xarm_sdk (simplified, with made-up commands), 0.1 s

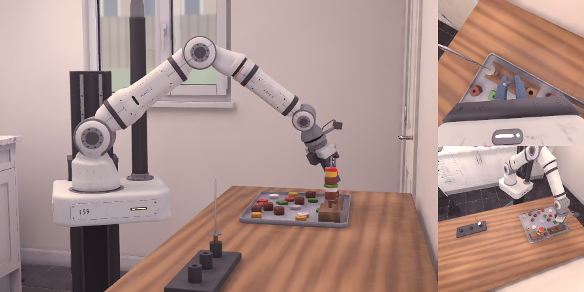R 176 729 88, -6 49 -87, 99 12 0, 15. Base. Camera 1973 -103 432, -96 25 -12, 25 97 0
arm.set_servo_cartesian([176.4, 729.0, 88.2, 179.9, -29.4, 96.7])
arm.set_gripper_position(117)
base.move(0.0, 0.0, 0.0)

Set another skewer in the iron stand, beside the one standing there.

arm.set_servo_cartesian([176.6, 728.7, 88.0, 179.9, -29.6, 96.7])
arm.set_gripper_position(1)
base.move(0.3, 0.0, 0.0)
